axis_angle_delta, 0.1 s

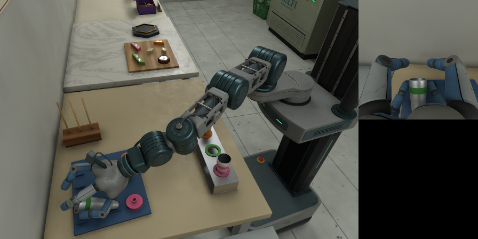R 936 223 100, 87 -3 -49, -38 -69 -62, 68, tips 0 -42 156, 42 0 157, 0 45 157, -45 0 157. Base. Camera 816 672 735, -27 -70 -67, -94 34 2

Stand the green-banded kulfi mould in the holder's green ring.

position: -2.8 0.1 4.3; rotation: 0.30 0.95 -0.04 0.1; gripper: 6.5; thumb: 0.0 0.0 0.0; index: 0.0 0.0 0.0; middle: 0.0 -0.3 -0.1; ring: 0.2 0.0 0.0
base: 0.0 0.0 0.0
